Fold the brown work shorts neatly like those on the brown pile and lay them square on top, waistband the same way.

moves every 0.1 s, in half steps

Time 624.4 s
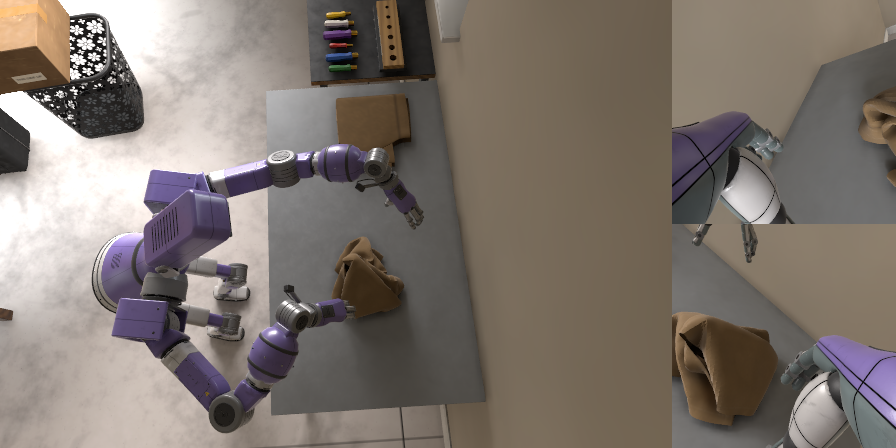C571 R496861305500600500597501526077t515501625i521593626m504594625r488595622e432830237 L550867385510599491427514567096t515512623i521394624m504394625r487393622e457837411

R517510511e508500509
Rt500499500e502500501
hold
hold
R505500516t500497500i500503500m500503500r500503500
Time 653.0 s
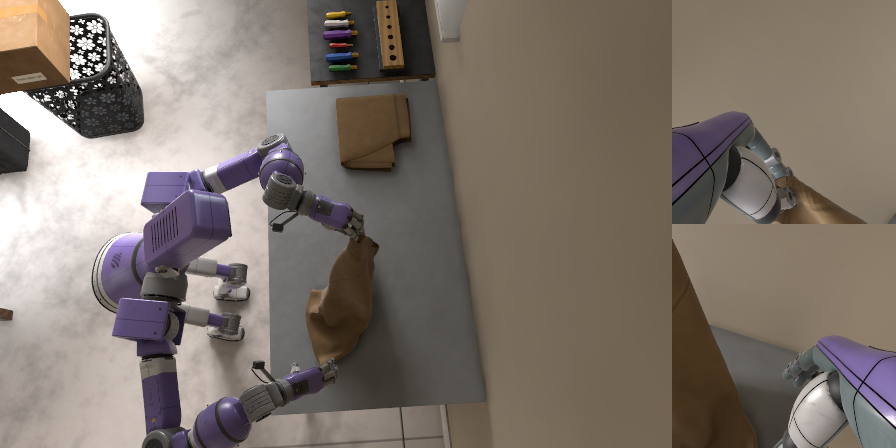C571 R483842266510591541599486507090t515494624i521600626m504599625r488600621e392831214 L511788343561577479428564526000t514463623i522453625m504454625r488453621e454817415

R501492483522496501500 L494420511493494482500
R499492484522496501500 L494420511495494481500
R499492484522496501500 L494420511495496481500
R500494487523496503500 L493422510495496481500
R500494487523494503500 L491420511495496481500
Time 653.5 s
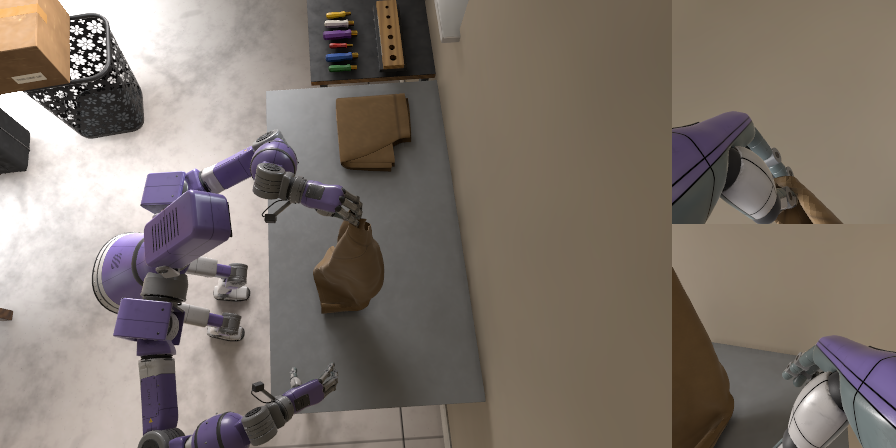C571 R483839262506580559599487508090t515494625i521600626m504599625r488600621e389832213 L510766346574564479439577519000t514462623i522453625m504454625r488453621e452809413

R499496489522494501500 L493422510495496481500e489466494
R500498490522496501500 L491420508495496481500
R500500493519496502500 L491428508493498482500
R499500494517496501500 L494438508494498485500
R501500496514498501500 L495448506495498486500
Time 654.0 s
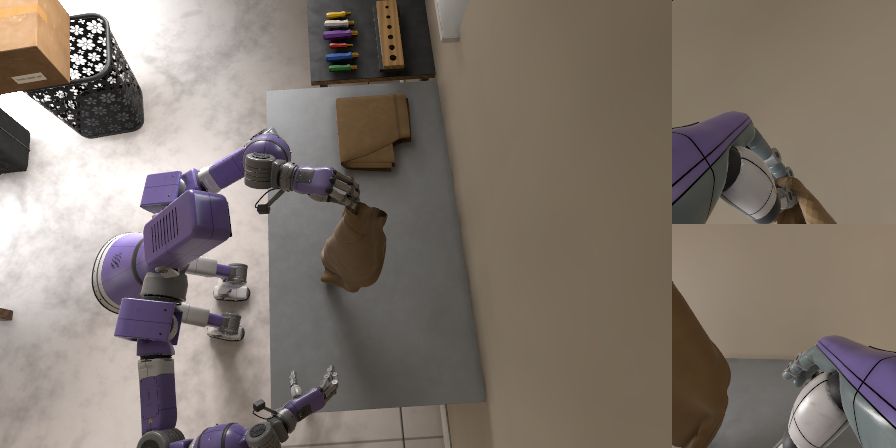C571 R483838261502568573599486510090t515494625i521600626m504599625r488600621e388833213 L509746348583551478451586513000t514462623i522453625m504454625r488453621e450801410

R500500497512500501500 L495460504497498490500
L496480502499498494500
R500500500503500500500
hold
hold
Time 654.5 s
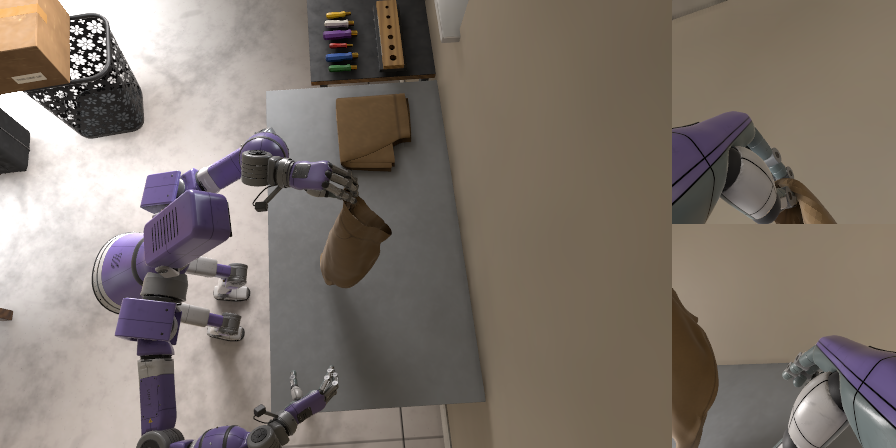C571 R483838260502564577599486509090t515494625i521600626m504599625r488600621e387834213 L508741349586547478455588512000t514462623i522453625m504453625r488453621e449799409

L499498502
hold
hold
hold
hold
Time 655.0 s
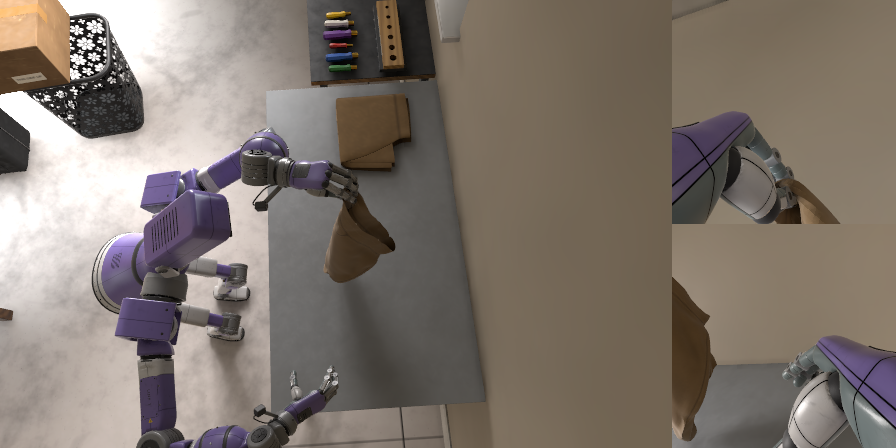C571 R483838260502564577599486509090t515494625i521600626m504599625r488600621e387834213 L508741349586547478455588512000t514462623i522453625m504453625r488453621e449799409

hold
hold
hold
hold
hold
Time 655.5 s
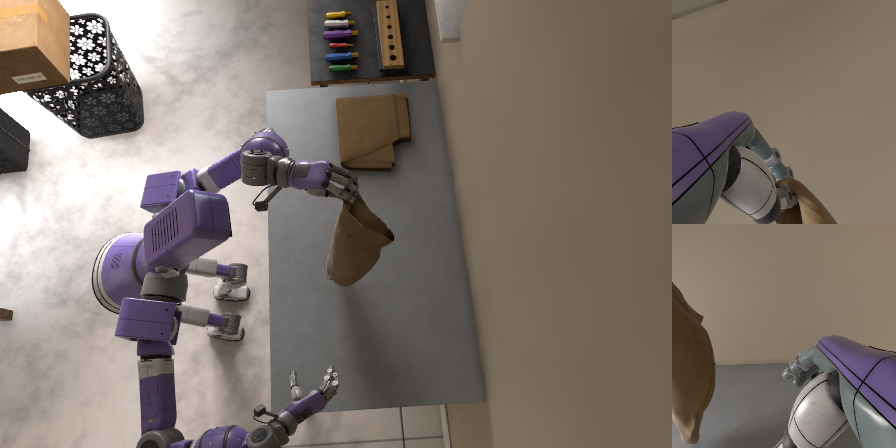C571 R483838260502564577599486509090t515494625i521600626m504599625r488600621e387834213 L508741349586547478455588512000t514462623i522453625m504453625r488453621e449799409

hold
hold
hold
hold
hold
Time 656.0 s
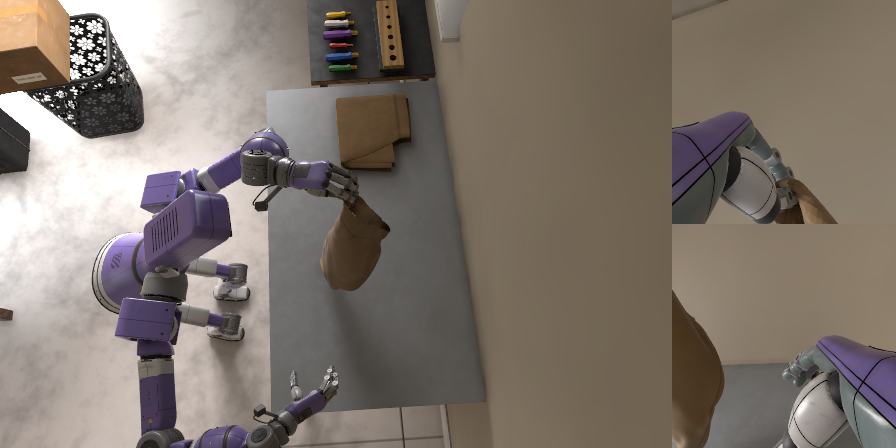C571 R483838260502564577599486509090t515494625i521600626m504599625r488600621e387834213 L508741349586547478455588512000t514462623i522453625m504453625r488453621e449799409

hold
hold
hold
hold
hold
